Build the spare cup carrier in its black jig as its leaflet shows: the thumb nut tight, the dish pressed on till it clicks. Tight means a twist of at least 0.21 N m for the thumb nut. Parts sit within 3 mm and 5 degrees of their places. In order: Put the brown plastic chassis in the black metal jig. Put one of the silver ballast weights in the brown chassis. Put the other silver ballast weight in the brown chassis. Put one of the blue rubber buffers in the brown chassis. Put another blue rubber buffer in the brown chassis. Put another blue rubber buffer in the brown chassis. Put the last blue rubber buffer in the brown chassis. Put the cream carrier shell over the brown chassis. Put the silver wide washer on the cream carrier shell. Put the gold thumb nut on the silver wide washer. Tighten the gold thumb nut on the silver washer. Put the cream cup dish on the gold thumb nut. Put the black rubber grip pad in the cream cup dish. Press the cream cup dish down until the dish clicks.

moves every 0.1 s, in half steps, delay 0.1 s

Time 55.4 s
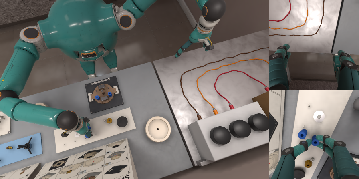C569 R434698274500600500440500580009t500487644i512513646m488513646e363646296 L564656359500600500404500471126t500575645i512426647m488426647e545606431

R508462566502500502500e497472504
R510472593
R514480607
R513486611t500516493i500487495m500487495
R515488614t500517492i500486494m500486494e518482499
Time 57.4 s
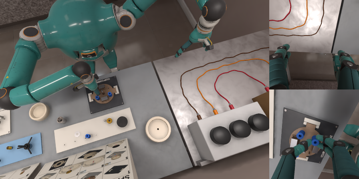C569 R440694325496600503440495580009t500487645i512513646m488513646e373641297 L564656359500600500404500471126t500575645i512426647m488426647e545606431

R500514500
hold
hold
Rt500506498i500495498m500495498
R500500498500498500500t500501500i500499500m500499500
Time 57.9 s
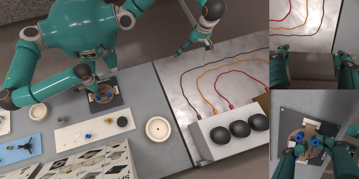C569 R440697325496600503440495580009t500487645i512513646m488513646e373643296 L564656359500600500404500471126t500575645i512426647m488426647e545606431

Rt500498500i500501500m500501500
R500500500500502500500t500497500i500503500m500502500
Rt500496500i500504500m500503500
R500496500t500495500i500505500m500505500
R500478498i500505500m500505500
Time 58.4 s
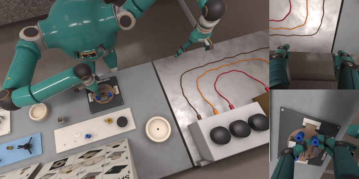C569 R440697325496600503440495580017t500483645i512516647m488516646e373643296 L564656359500600500404500471126t500575645i512426647m488426647e545606431

R500460488i500503500m500503500e493474503
R496464457e481476503
R491478426t500499500
R488490405498500500500
R490496395496500497500
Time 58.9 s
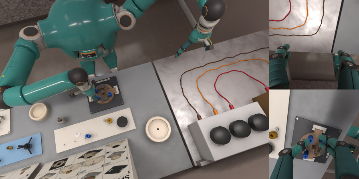C569 R439689314496600503440495580024t500479645i512520647m488520646e370639297 L564656359500600500404500471126t500575645i512426647m488426647e545606431

R488502393
R488502391498500498500e482502501
R488502391496500497500
R488502391496500497500
R489508399
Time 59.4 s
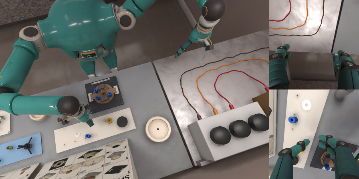C569 R436690284498600501440498580024t500479645i512520647m488520646e364641297 L564656359500600500404500471126t500575645i512426647m488426647e545606431

R492510410496500497500
R495514430
R497516455
R499512480
hold
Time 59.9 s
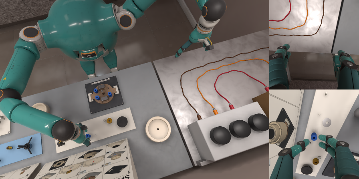C569 R434693264500600500440499580024t500479645i512520647m488520646e368644296 L564656359500600500404500471126t500575645i512426647m488426647e545606431

hold
R500500500
R500502500
R500512500
R502522500
R502528502500498500500
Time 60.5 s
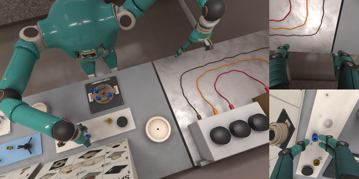C569 R434694264500600500440500580024t500479645i512520647m488520646e367645296 L564656359500600500404500471126t500575645i512426647m488426647e545606431

R500526500e496508499
R500516500e498500500
hold
hold
hold
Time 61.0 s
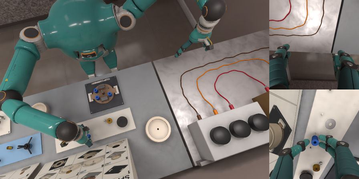C569 R434699264500600500439500580024t500479645i512520647m488520646e367646296 L564656359500600500404500471126t500575645i512426647m488426647e544606431

Rt500504500i500496500m500496500
Ri500495500m500495500
Rt500504500i500495500
Rt500504500i500495500m500495500
Rt500504500i500496500m500496500
Rt500507498i500495498m500495498
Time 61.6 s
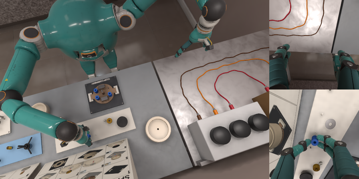C569 R434699264500600500439500580014t500484645i512514647m488515647e367646296 L564656359500600500404500471126t500575645i512426647m488426647e545606431

Rt500515493i500488495m500488495
Rt500520490i500484493m500484493
R500496500t500517491i500487494m500486494
R501478506500502500500t500516492i500487495m500485494
R505458519500506500500t500516493i500488495
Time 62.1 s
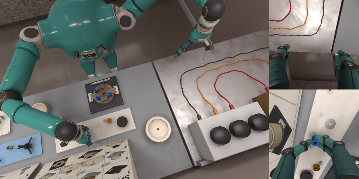C569 R434698265500600500440500580008t500487644i512511646m488514646e367646296 L564656359500600500404500471126t500575645i512426647m488426647e545606431

R517454547500514500500
R527462577500522500500i500487495m500484494
R533470598500528500500
R536476607500532500500e514480502
R538480609502534500500i500489495m500486494e524474502
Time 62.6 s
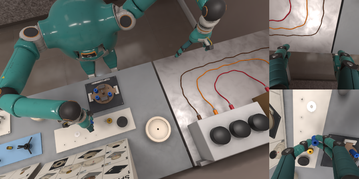C569 R440688283500600499456501590008t500487644i512511646m488513646e368641297 L564656359500600500404500471126t500575645i512426647m488426647e545606431

R538482609502536500500t500515493i500490496
R538482611502536500500t500514494m500487495
R536480609502536500500i500491496
R534484606502534500500m500488495
R533494600502530500500t500513494e553480510
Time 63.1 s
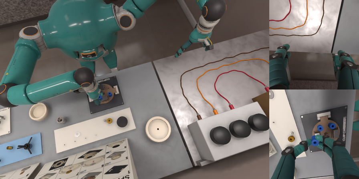C569 R450683313499600499488501599009t500486644i512511646m488513646e377635298 L564656359500600500404500471126t500575645i512426647m488426647e544606431

R528514583502524500500e549490510
R521532562502520500500i500491497e536502505
R511542534e522514501
R504540511e509520497
R502524502500500498500e501518496
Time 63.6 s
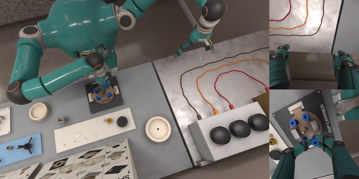C569 R456689331499600500505500600009t500486644i512512646m488513646e389634300 L564656359500600500404500471126t500575645i512426647m488426647e545606431

R500510500
hold
hold
R498502498504500499500t500512495i500492496m500489495
R499504496508500499500
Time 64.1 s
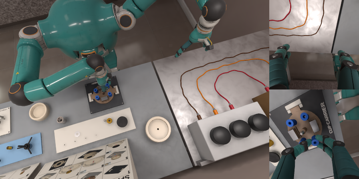C569 R456692331500600500505500600009t500486644i512512646m488513646e389636299 L564656359500600500404500471126t500575645i512426647m488426647e545606431

R501512496508500499500
R500518500i500491497m500488495
R500522500t500514494m500487495
R500522500i500490496
R500514500
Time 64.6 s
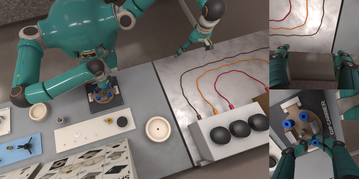C569 R456696330500600505505495600009t500486644i512512646m488513646e387640298 L564656360500600500404500471126t500575645i512426647m488426647e545606431

hold
hold
Rt500510496i500493497m500490496
R500500500500498500500t500503499i500498499m500497499
Rt500499500i500501500m500501500
R500500500500502500500t500498500i500502500m500502500
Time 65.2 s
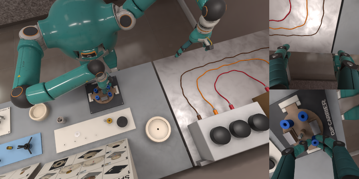C569 R456697330500600505504495600010t500486645i512512646m488513646e388641298 L564656359500600500404500471126t500575645i512426647m488426647e545606431

R500498500t500497500i500503500m500503500
R500496500
R500484500i500502500m500502500
R500474500i500503500
R500480500t500499500m500501500
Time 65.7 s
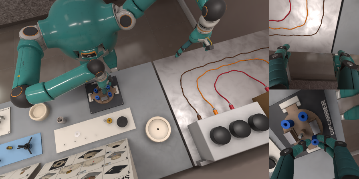C569 R456695330500600505505495600016t500483645i512515646m488517646e387640298 L564656359500600500404500471126t500575645i512426647m488426647e545606431

Rt500498500m500501500
hold
Ri500501500
R500498500
R500482500
R500462498
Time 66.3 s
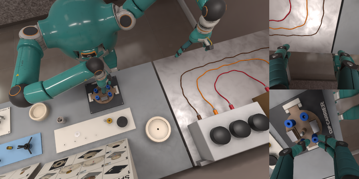C569 R456693330500600505505495600020t500481645i512518646m488518646e387639299 L564656359500600500404500471126t500575645i512426647m488426647e545606431

R500448498e497468506
R500440500e495460507
R500440500
R500444500
R500452500
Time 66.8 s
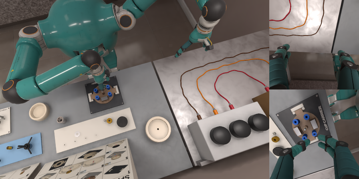C569 R456679330501600504505495600020t500481645i512518646m488518646e387631300 L564656360500600500404500471126t500575645i512426647m488426647e545606431

R500466500
R500482500
R500494500
hold
hold
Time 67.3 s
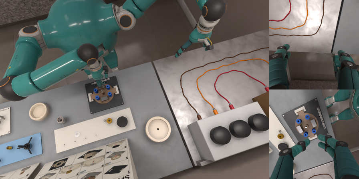C569 R456671330500600505505495600020t500481645i512518646m488518646e387627301 L564656359500600500404500471126t500575645i512426647m488426647e545606431

B501502502
B505507510
B510515521
B515522531
B518528538
B520531542
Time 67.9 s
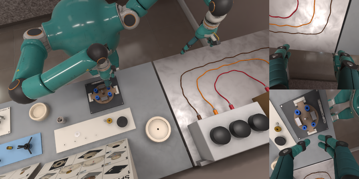C569 R467671330500600504499496600020t500481645i512518646m488518646e401627298 L573656366500600500406500466126t500575645i512426647m488426647e550606436

B521532544
B521531543
B518528539
B515523532
B511516523
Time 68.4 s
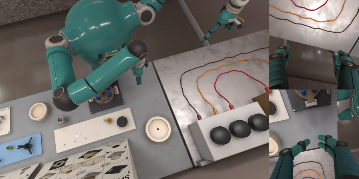C569 R501671334499600505483495599020t500481645i512518646m488518646e440627291 L600656386500600500413500451126t500575645i512426647m488426647e565606452

B506508512
hold
hold
hold
hold
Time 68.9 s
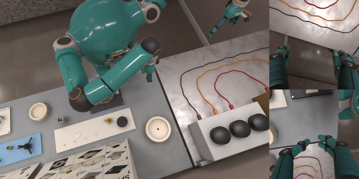C569 R509671336499600504479495598020t500481645i512518646m488518646e451627291 L606656393500600500415500447126t500575645i512426647m488426647e569606457

hold
hold
hold
R503486484t500495500i500505500m500505500
R508476462t500486500i500514500m500514500
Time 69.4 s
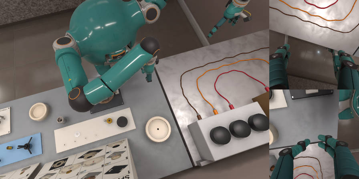C569 R509671336499600504479495598021t500481645i512518646m488518646e451627291 L606656393500600500415500447126t500575645i512426647m488426647e568606457

R515490432498498499500t500479500i500521500m500521500
R522514407498496499500t500474500i500526500m500526500
R523528394497496501500t500473500i500528500m500528500e480522485
R523534390496496500500t500471500i500528500m500529500
R525534389496494498500t500471500i500529500m500529500
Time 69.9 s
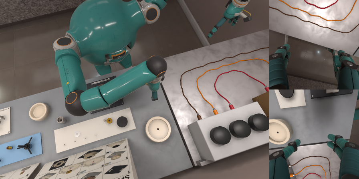C569 R515672313499600503476497597083t500449646i512549647m488549647e447630288 L606656393500600500415500447126t500575645i512426647m488426647e569606457

R524534390496494498500t500481500
R524534390496496498500m500511499
R524536392496496498500t500497499e513518501
R521542404496496498500t500499500e516514503
R519546423
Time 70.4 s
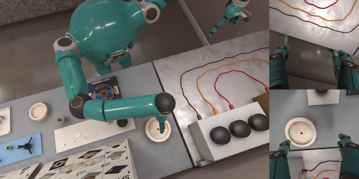C569 R521682283500600502472498596126t500426646i512574647m488574647e448637286 L606656393500600500415500447126t500575645i512426647m488426647e568606457

R513546447496498498500
R508542471
R503526488
R501508498
hold
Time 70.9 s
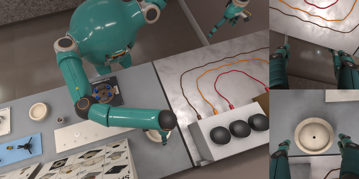C569 R523692273500600500471500596126t500425646i512574647m488574647e451642287 L606656393500600500415500447126t500575645i512426647m488426647e568606457

hold
R500512500
R501526498
R501532498
R502530501
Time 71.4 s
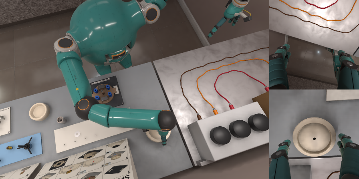C569 R523695273500600500471500596126t500425646i512574647m488574647e450644287 L606656393500600500415500447126t500575645i512426647m488426647e568606457

R501518503
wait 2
Rt500504500i500496500m500496500
Rt500505500i500495500m500495500
hold
Rt500500499i500496500m500496500
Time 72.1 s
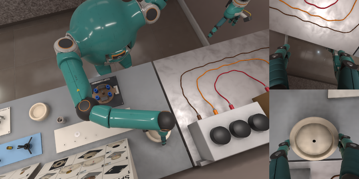C569 R523699273500600500471500596125t500428646i512570647m488571647e450646286 L606656393500600500415500447126t500575645i512426647m488426647e568606457

Rt500512504i500491503m500491503
Rt500527506i500481505m500481505
R500494500t500536505i500476505m500476505
R500474500t500532504i500477504
R498450504t500532503i500474504m500474504
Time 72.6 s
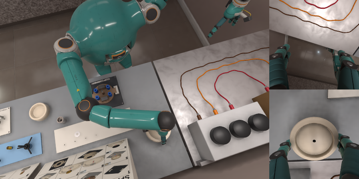C569 R523698273500600500471500596120t500431647i512568648m488569647e450646286 L606656393500600500415500447126t500575645i512426647m488426647e568606457

R492430518
R483422534t500531503e485454500 Le502500501
R472428558t500530504i500475504m500475504
R463438578t500529504i500476504m500476504
R457452592t500528504i500477504m500477504
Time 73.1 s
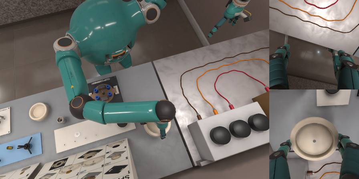C569 R520681280500600500471501596120t500432647i512568648m488568647e447636286 L606656393500600500415500447126t500575645i512426647m488426647e569606457

R452460603t500527504i500478504e467474494
R450464607m500478504e472470499
R450464607t500526504i500479504e479470502
R450470603
R455474596
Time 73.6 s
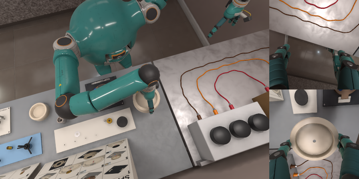C569 R507670308501600499471501596120t500431647i512568648m488568647e438629285 L606656393500600500415500447126t500575645i512426647m488426647e569606457

R464488576m500479504
R475500552
R488504527
hold
hold
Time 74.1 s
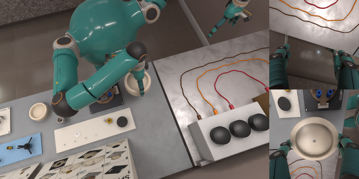C569 R498667325500600499471501596120t500431647i512568648m488569647e438626286 L606656393500600500415500447126t500575645i512426647m488426647e569606457

hold
B499499499
B496495492
B491488479
R496498500 B484481464
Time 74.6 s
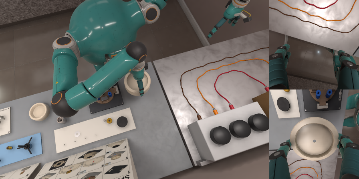C569 R497667325500600500472500596120t500431647i512568648m488569647e436626286 L605656391500600500415500448126t500575645i512426647m488426647e568606456

B479475453
B476472448
B476472448
B478475453
B483480462
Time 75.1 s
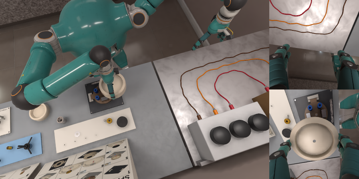C569 R464667322500600500489500599120t500431647i512568648m488569647e398626294 L582656369500600500407500463126t500575645i512426647m488426647e557606438

B489487475
B495495489
hold
hold
hold
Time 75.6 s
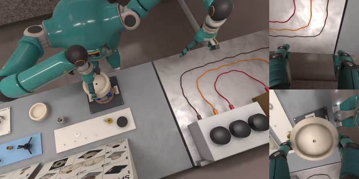C569 R449667323500600500497500600120t500431647i512568648m488569647e380626300 L570656360500600500404500471126t500575645i512426647m488426647e551606431

hold
hold
hold
hold
R500480500
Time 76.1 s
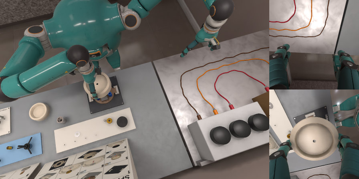C569 R449667323500600500497500600120t500431647i512568648m488569647e381626300 L570656360500600500404500471126t500575645i512426647m488426647e551606431

R500466500500498500500e498472510
R500500500500496500500e493480507
R500544498500494500500e492508497
R501564496500492500500e493524491
R500566498500494500500
